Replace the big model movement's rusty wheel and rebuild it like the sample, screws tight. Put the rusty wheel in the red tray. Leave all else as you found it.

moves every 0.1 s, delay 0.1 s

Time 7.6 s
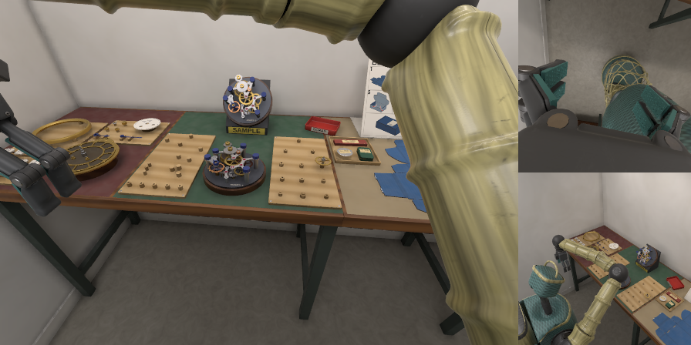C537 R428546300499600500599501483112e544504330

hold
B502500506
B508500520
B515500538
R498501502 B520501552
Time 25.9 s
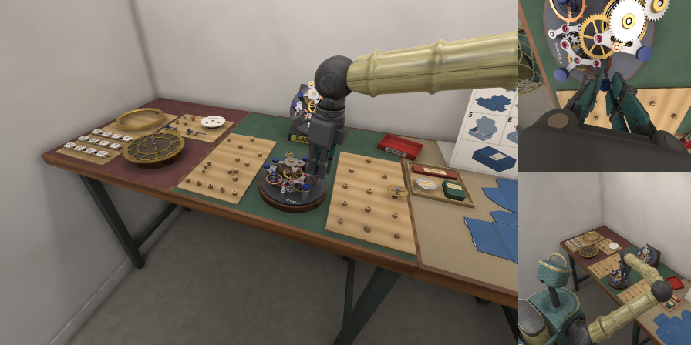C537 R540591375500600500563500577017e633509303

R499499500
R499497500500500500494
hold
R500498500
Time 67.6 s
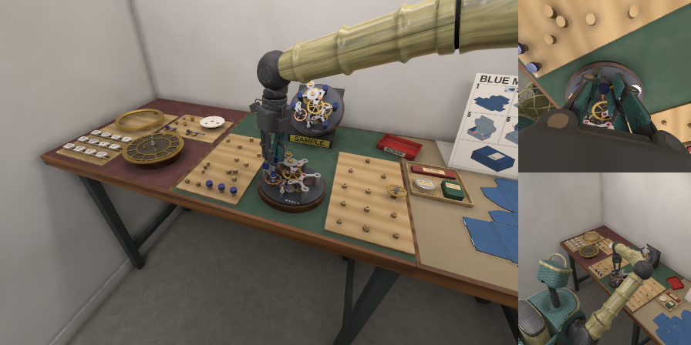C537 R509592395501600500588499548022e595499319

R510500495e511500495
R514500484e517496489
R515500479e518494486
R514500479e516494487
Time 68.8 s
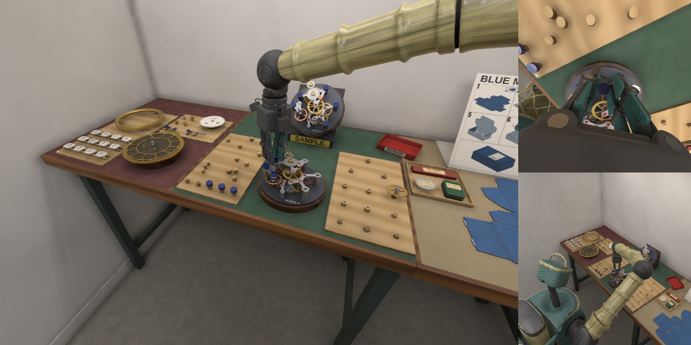C537 R509591394501600500588499548022e596499319

R509500495e512500495
R514500484e517496489
R516500479e518494486
R514500479e516494487
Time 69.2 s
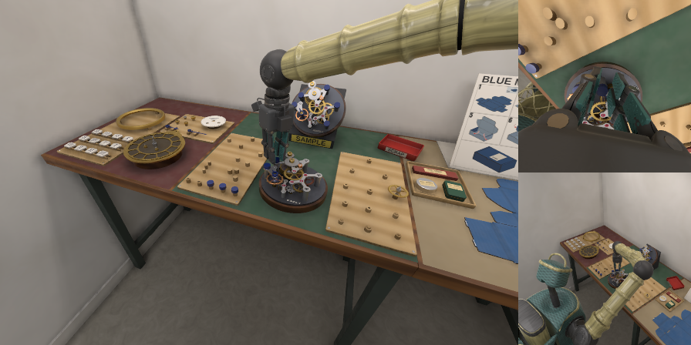C537 R512592393500600500588500548022e599499317

R506500484e508495492
R496500492e497497498
R489500505e488501506
R484500516e484505512
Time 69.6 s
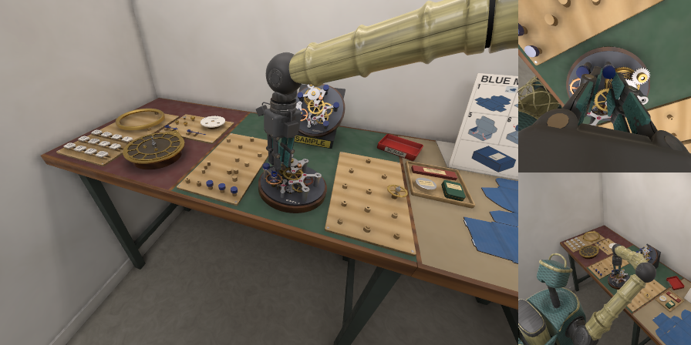C537 R514591386500600500588500548022e601496315

R482500521e482507515
R484500520e484508514
R492500515e493507509
R502500507e503504502
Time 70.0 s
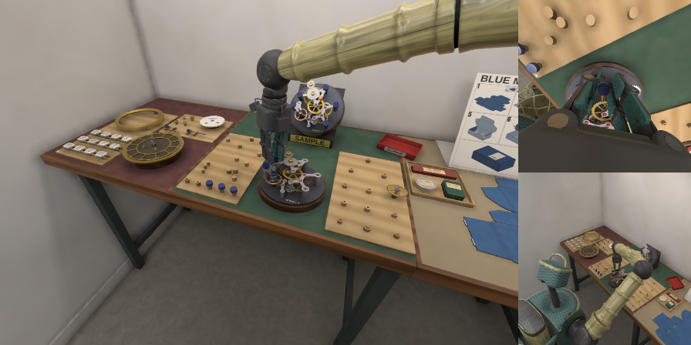C537 R509591394501600500588499548022e595499319

R509500494e512499495
R514500484e517495489
R516500479e518494486
R514500479e516494486
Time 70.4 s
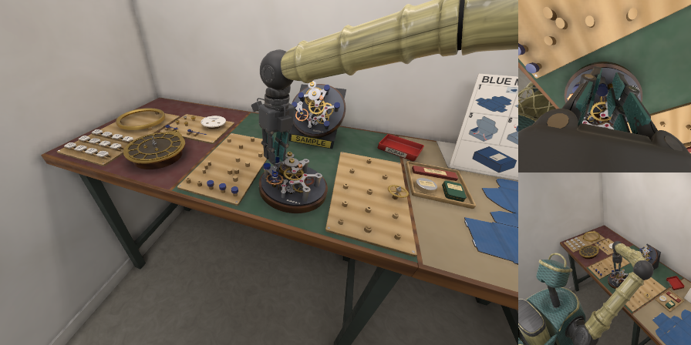C537 R512592393500600500588500548022e599499318

R506500484e507495492
R496500492e497497499
R489500505e489501506
R484500515e484505512
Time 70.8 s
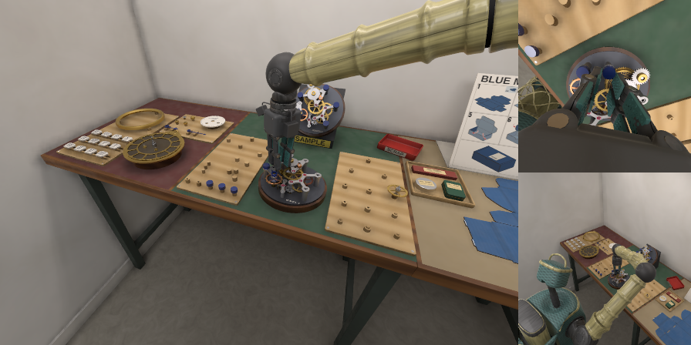C537 R514592386500600500588500548022e602496314

R482500521e482507515
R484500520e484508514
R492500515e493507509
R502500507e503504502
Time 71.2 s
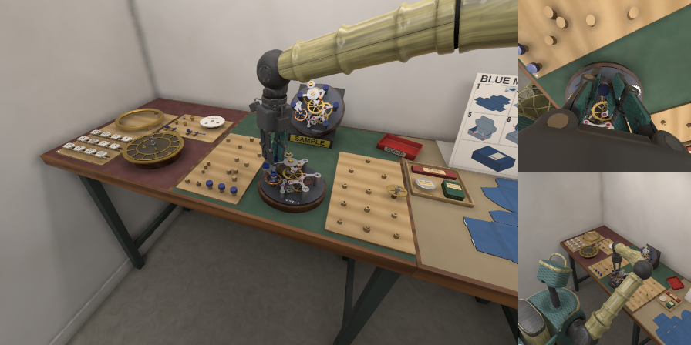C537 R509591395501600500588499548022e595499320

R511500494e512499494
R514500483e517496489
R515500480e518494487
R513500481e515494487
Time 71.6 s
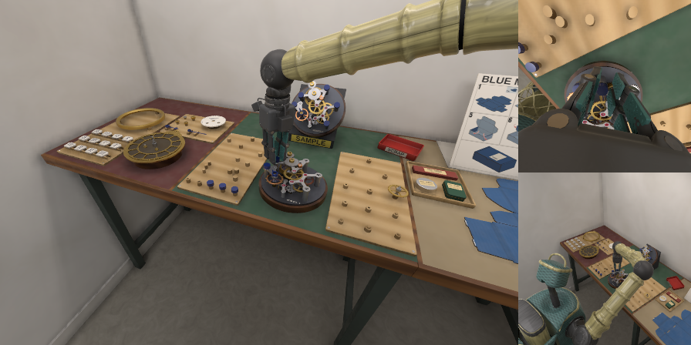C537 R512592392500600500588500548022e599499318

R504500485e506495492
R495500493e497496498
R488500505e488500506
R485500515e484505512
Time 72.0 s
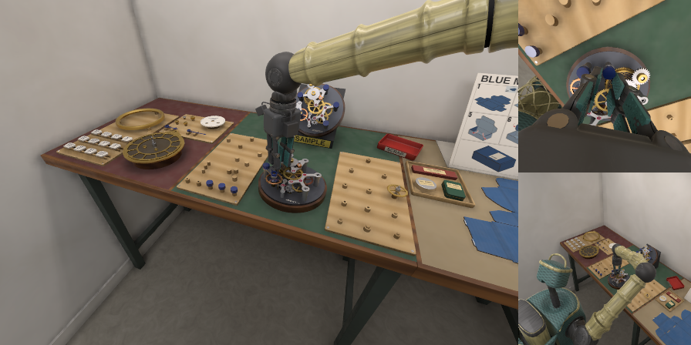C537 R514592386500600500588500548022e602496314

R483500520e483507514
R485500519e485508514
R494500514e493507509
R503500506e503504502
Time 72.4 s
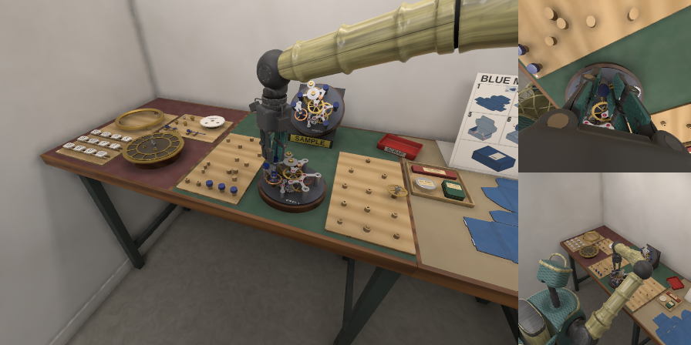C537 R509592395501600500588500548022e595499320

R509499494e511499495
R510500484e513495490
R506500487e508495492
R501499494500500500491e502498497
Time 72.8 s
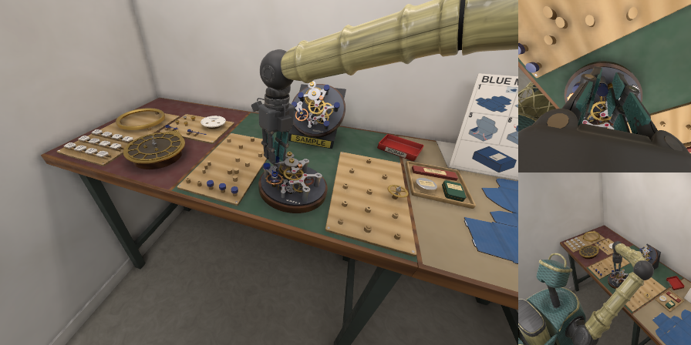C537 R512592392500600500588500548021e599499318

Re499499500
R498500499
hold
R499500500500500500494
